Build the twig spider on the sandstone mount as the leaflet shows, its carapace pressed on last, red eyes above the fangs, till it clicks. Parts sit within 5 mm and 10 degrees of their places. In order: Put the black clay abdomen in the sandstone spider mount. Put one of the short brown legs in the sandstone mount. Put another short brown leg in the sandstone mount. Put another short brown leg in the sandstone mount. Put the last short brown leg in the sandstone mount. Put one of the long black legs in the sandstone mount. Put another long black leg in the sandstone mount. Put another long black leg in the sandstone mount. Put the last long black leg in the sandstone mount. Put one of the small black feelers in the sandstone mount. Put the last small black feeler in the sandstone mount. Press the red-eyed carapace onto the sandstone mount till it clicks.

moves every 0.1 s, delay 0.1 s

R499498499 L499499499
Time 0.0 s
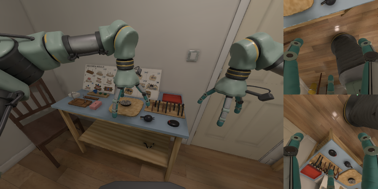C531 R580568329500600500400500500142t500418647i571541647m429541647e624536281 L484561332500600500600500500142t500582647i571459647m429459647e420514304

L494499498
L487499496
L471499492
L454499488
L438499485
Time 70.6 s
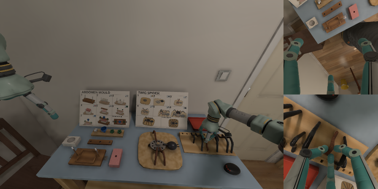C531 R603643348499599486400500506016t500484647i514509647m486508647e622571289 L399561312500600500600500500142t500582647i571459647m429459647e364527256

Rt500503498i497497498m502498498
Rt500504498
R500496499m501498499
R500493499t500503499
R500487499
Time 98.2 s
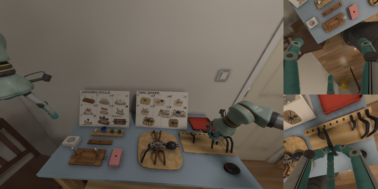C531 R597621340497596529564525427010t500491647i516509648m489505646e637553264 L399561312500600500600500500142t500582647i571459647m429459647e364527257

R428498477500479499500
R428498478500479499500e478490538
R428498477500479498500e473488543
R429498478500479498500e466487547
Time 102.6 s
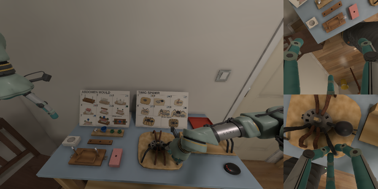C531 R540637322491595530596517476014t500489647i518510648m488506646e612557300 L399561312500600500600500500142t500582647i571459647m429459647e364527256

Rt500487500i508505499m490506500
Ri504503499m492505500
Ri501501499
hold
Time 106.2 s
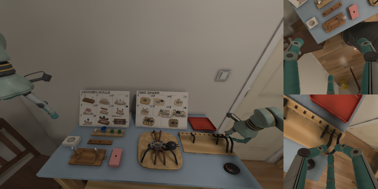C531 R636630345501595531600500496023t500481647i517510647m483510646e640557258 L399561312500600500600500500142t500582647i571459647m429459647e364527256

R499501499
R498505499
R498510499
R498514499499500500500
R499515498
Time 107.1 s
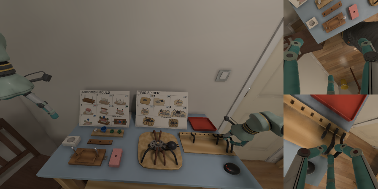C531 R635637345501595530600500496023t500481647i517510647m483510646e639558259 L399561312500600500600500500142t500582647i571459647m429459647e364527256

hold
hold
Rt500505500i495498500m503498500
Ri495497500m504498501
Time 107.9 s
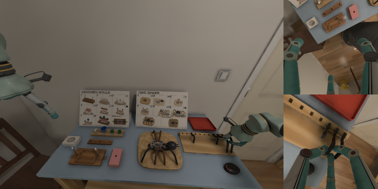C531 R635639345501595531600500496014t500483647i512508647m488508647e639559260 L399561312500600500600500500142t500582647i571459647m429459647e364527257

Ri495496499
Ri495496499
Ri495495499
Rt500504498i496496497m502498499
hold
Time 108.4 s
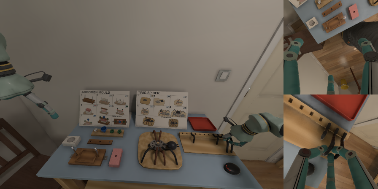C531 R635639345501595531600500496012t500482647i508506648m487508646e639559260 L399561312500600500600500500142t500582647i571459647m429459647e364527256

R500496499m502499499
R500492499t500503499i498497498
R499487499
R499481499
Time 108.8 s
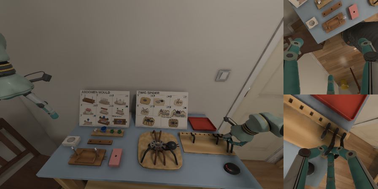C531 R635638345501595531600500496011t500482647i507506647m489507646e639559260 L399561312500600500600500500142t500582647i571459647m429459647e364527256

R499470499
R499461499
R499461499
R499469499i499497499m500499500e499489500
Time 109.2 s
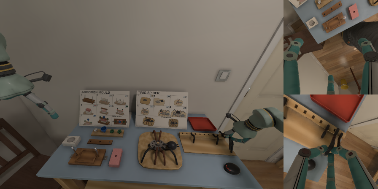C531 R635629345501595531600500496011t500482647i507506646m489507645e640557258 L399561312500600500600500500142t500582647i571459647m429459647e364527256

R500481499
hold
hold
R500498499
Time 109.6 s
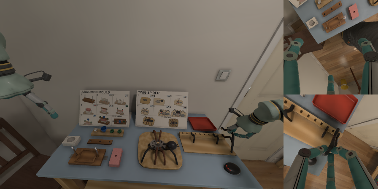C531 R635621345501595531600500496011t500482647i507506647m489507646e640553257 L399560312500600500600500500142t500582647i571459647m429459647e364527257

hold
R498496499500501500500
R492488500500504500500
R483481501500509500500
R466482503500517500500
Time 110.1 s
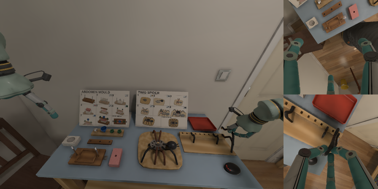C531 R634619345502595530600500493011t500482647i507506647m489507646e640553257 L399560312500600500600500500142t500582647i571459647m429459647e364527256

R450490505500525500500
R435496506500532501500
R427499507501536501500
R423498508501538501500
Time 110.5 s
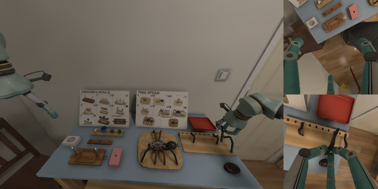C531 R616616347510595528593501464011t500482647i507506647m489507646e637550263 L399560312500600500600500500142t500582647i571459647m429459647e364527257

R423499508501539501500
R423499508500540501500e454484565
R424499508501540501500
R424498508501540501500
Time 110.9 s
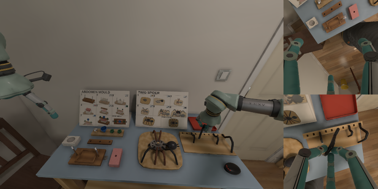C531 R590616349522595521566502425011t500482647i507506647m489507646e626545283 L399560312500600500600500500142t500582647i571459647m429459647e364527256

R424499508501539501500
R424499508501539501500
R424499508501539501500
R424499508501539501500
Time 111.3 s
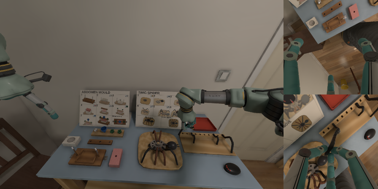C531 R563616352529595510524503403011t500482647i507506647m489507646e605543303 L399561312500600500600500500142t500582647i571459647m429459647e364527256

R425499508501539501500
R425499508501539500500
R426498508501539500500
R426498508502539500500
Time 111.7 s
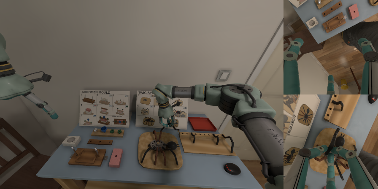C531 R537616355530595496477504403011t500482647i507506647m489507646e579546316 L399561312500600500600500500142t500582647i571459647m429459647e364527256

R429500508502537501500
R439506507502532500500
R451514505501526500500
R469526503501517500500
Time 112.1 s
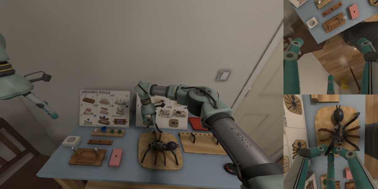C531 R512617357526595485438505422011t500482647i507506647m489507646e553550320 L400561312500600500600500500142t500582647i571459647m429459647e365527256

R484535501501509501500
R496534500
R500525499
R501513498500500500500
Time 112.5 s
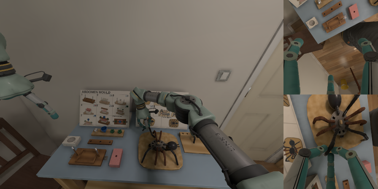C531 R506629358524595483429505430011t500482647i507506647m489507646e543560320 L400561312500600500600500500142t500582647i571459647m429459647e365527256

R501505498
hold
hold
hold
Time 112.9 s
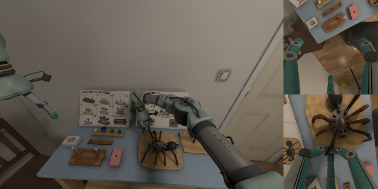C531 R506631358524595482429505430011t500482647i507506647m489507646e542562320 L400561312500600500600500500142t500582647i571459647m429459647e365527256

hold
hold
R502498498
R503498498
hold
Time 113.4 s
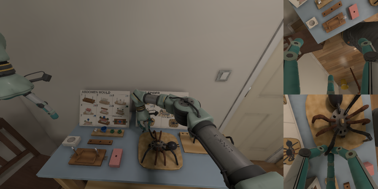C531 R506631358524595482429505429011t500482647i507506647m489507646e543562320 L400561312500600500600500500142t500582647i571459647m429459647e365527256

R503499498
hold
hold
hold
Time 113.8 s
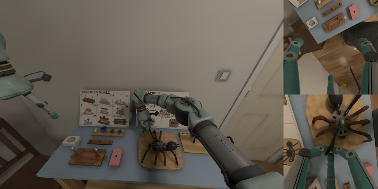C531 R507631358524595482429505430011t500482647i507506647m489507646e543562320 L400561312500600500600500500142t500582647i571459647m429459647e365527256

R500500497
R499502496501499500500
R498503496
R499503497
R500504498
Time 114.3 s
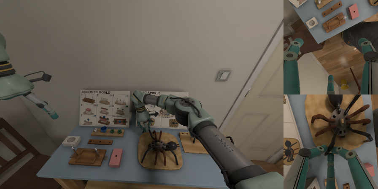C531 R506632357525595483430506429011t500482647i507506647m489507646e544562320 L400561312500600500600500500142t500582647i571459647m429459647e365527256

R501506498
R501507499
R501506499
hold
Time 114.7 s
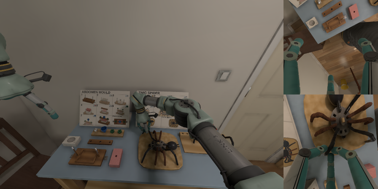C531 R506635357525595483430506429011t500482647i507506647m489507646e543564320 L400561312500600500600500500142t500582647i571459647m429459647e365527256

hold
hold
R502500498500500501500
R502501498501500501500
R502502498
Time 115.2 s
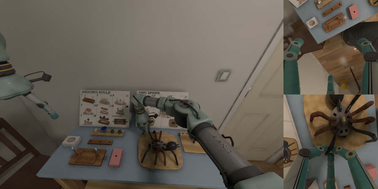C531 R506636357524596483430505429011t500482647i507506647m489507646e543565320 L400561312500600500600500500142t500582647i571459647m429459647e365527256

R502502498501500501500
hold
R501500498
hold
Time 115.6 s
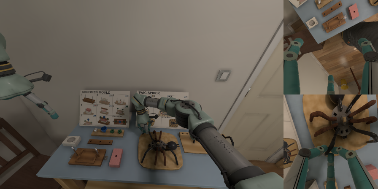C531 R506637357523596484430506429011t500482647i507506647m489507646e544565320 L400561312500600500600500500142t500582647i571459647m429459647e365527256

hold
Rt500502500i500498500
Rt500499500i499500500
Rt500498500i501501500m498501500
Rt500497500i503501500m497502500
Rt500496500i504502500m496502500
Rt500493500i511506500m492504501
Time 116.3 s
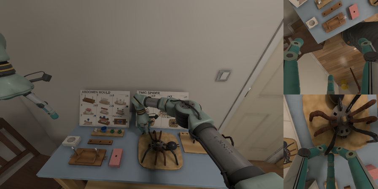C531 R506637357523596484430505429014t500480647i508507647m488507645e544566320 L400561312500600500600500500142t500582647i571459647m429459647e365527256

Rt500495499i512506500m493504501
Rt500498499m494503501
Ri506502500
Rt500501500m498501500
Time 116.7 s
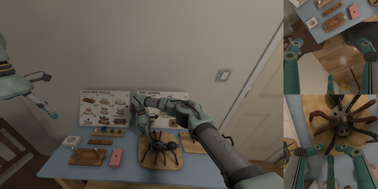C531 R506637357523596484430505429031t500474647i519512647m480511646e544566320 L400561312500600500600500500142t500582647i571459647m429459647e365527256

hold
R500497498
R500491497
R501483497
R508474497501498500500
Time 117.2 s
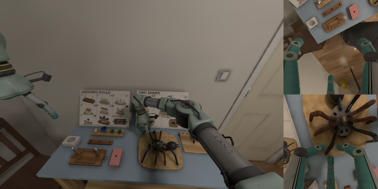C531 R506636357523596484430505429034t500475647i521513647m478512646e544565320 L400561312500600500600500500142t500582647i571459647m429459647e365527256

R518466497501495500500
R535469495502491500500t500505500i496497500m504498500
R553480493503486500500e557485498
R569493491503481500500m504498500
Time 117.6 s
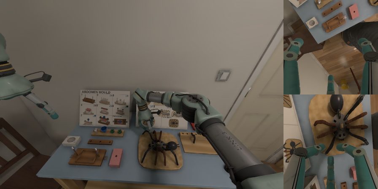C531 R511626356524596487434507426032t500476647i521512647m479512646e552557321 L400561312500600500600500500142t500582647i571459647m429459647e365527256

R578500490503479500500t500502499i497498499m503498499
R582502489504478500500t500501500i499499500m501499500
R582502489504478500500t500502499i497498499m502499499
R582503488504477500500i498499499
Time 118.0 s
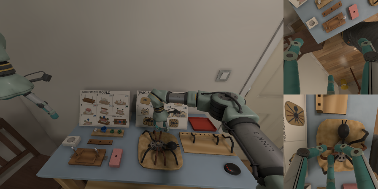C531 R536625354526597498453510412023t500480646i517510646m483510646e579554317 L400561312500600500600500500142t500582647i571459647m429459647e364527256

R582503489504477500500t500500501i500501500m500500501
R583503489504477500500t500499501i501501501
R583503489504478501500
R583503489504478501500
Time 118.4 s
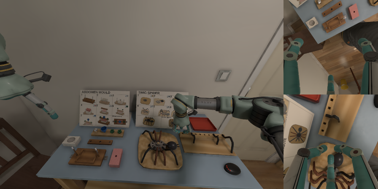C531 R565627352525596510479515403022t500481647i516509646m483510647e605553304 L399561312500600500600500500142t500582647i571459647m429459647e364527256

R583503489504478502500
R583503490503478502500
R583503490503478502500
R583503490504477502500
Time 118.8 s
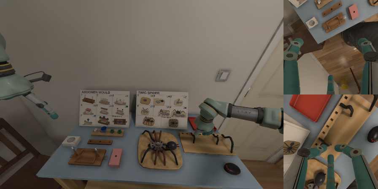C531 R593628349518596520506519402023t500480647i517510647m483510647e626555284 L399561312500600500600500500142t500582647i571459647m429459647e364527256

R583503490504477502500
R580503490504478503500
R575502491503479503500
R563502492503483502500
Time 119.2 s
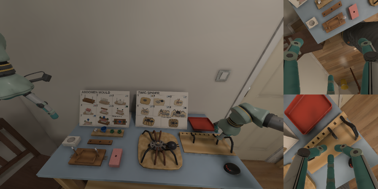C531 R622630346509596528531524408023t500480647i517510647m483510647e638559264 L399561312500600500600500500142t500582647i571459647m429459647e364527256

R545500495502487501500
R526500496501492500500
R512499498
hold
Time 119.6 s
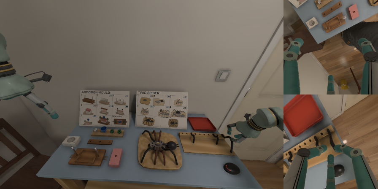C531 R640631345501595531546527415023t500480647i517510647m483510647e640560257 L399561312500600500600500500142t500582647i571459647m429459647e364527257

hold
hold
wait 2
R498498499
R497498500
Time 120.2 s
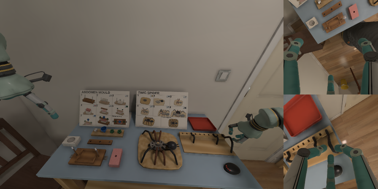C531 R641631345501595531547527416023t500480647i517510647m483510647e640561257 L399561312500600500600500500142t500582647i571459647m429459647e364527257

R497498500
hold
hold
R499499498
R499502498
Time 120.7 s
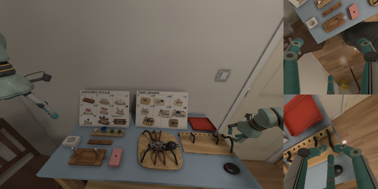C531 R641631345501595531547527416023t500480647i517510647m483510647e640560257 L399561312500600500600500500142t500582647i571459647m429459647e364527256

R499505498
R498511497
R498515497
R498516497
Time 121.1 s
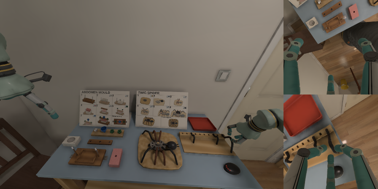C531 R640633345501595531547527416023t500480647i517510647m483510647e640561257 L399561312500600500600500500142t500582647i571459647m429459647e364527257

R499513499
R501509499
R503505499
hold
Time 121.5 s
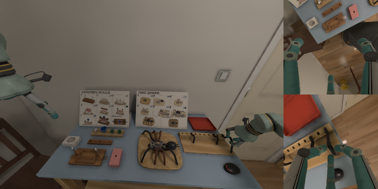C531 R640638344501595531547527416023t500480647i517510647m483510647e640563258 L399561312500600500600500500142t500582647i571459647m429459647e364527256

hold
hold
Rt500504500i496497500m505497500
Rt500505500
Rt500505500i495497500m506497500
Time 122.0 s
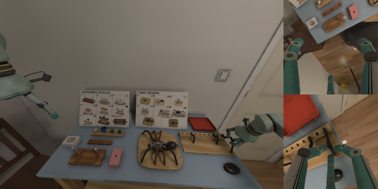C531 R641639344501595531547527416021t500481647i516509647m484509647e640563258 L399561312500600500600500500142t500582647i571459647m429459647e364527257

Ri499500499m506497499
Rt500500499m507497499
Rm507497499
Rt500499500m504498499
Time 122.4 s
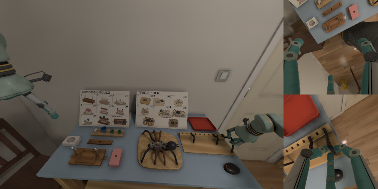C531 R641639344501595531547527416014t500485647i515509647m489506648e640563258 L399561312500600500600500500142t500582647i571459647m429459647e364527257

Rt500503499i495497498m504499497
hold
hold
hold
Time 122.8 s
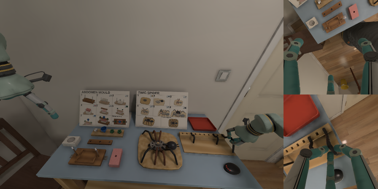C531 R641639344501595531547527416011t500486646i516509647m491504646e640563258 L399561312500600500600500500142t500582647i571459647m429459647e364527257

R499496499m502500499
R499493499
R499487499e500494500
R500481499e500492499 Le501498502
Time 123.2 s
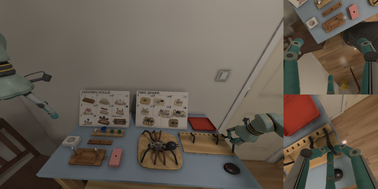C531 R641638344501595531547527416011t500486646i515509647m491503646e640563258 L399561312500600500600500500142t500582647i571459647m429459647e364527256

R500470499
R500462499
R499461499
R499468499
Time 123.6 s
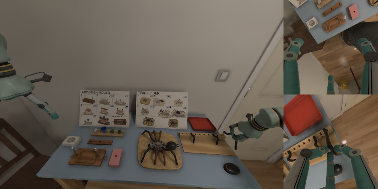C531 R641628344501595531547527416011t500486646i515509647m491503646e640560256 L399561312500600500600500500142t500582647i571459647m429459647e364527256

R499480499
hold
hold
hold
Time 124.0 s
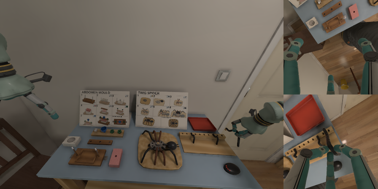C531 R641622344501595531547527416011t500486646i515509647m491503646e641558256 L399561312500600500600500500142t500582647i571459647m429459647e364527256

R493498500501496500500
R485498501501490500500
R469498503501479500500
R456498505500469499500
R444498507500461499500
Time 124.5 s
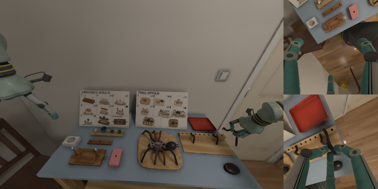C531 R636622345498595531556527421011t500486646i515509647m491503646e640558256 L399561312500600500600500500142t500582647i571459647m429459647e364527256

R438498508500456500500
R435499508500454500500e489494528
R434498509501454500500e486493534
R435498509501454500500e483492537
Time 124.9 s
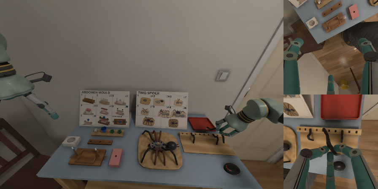C531 R615621348484595526587527458011t500486646i515509647m491503646e638557263 L399561312500600500600500500142t500582647i571459647m429459647e364527256

R435498509501454500500
R434498509500454500500
R434498509500454500500
R434498509500454501500
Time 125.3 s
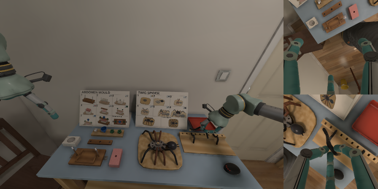C531 R592621351472595514596526511011t500486646i515509647m491503646e632554276 L399561312500600500600500500142t500582647i571459647m429459647e364527256

R434499509500453501500
R434498509500453501500
R434498509501454501500
R437500509501456501500
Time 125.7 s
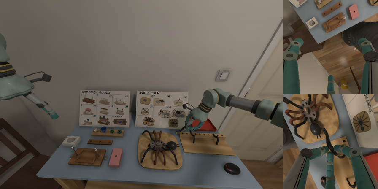C531 R568621353468595497574527561011t500486646i515509647m491503646e619553293 L399561312500600500600500500142t500582647i571459647m429459647e364527256

R442504508501460501500
R456514506500469500500
R470525503500479500500
R485528501500489500500
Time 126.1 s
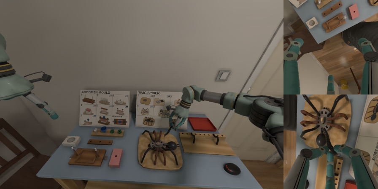C531 R548623356473595482536527589011t500486646i515509647m491503646e601553307 L399561312500600500600500500142t500582647i571459647m429459647e364527256

R495524500
R501514499
R501506499501500500500
hold
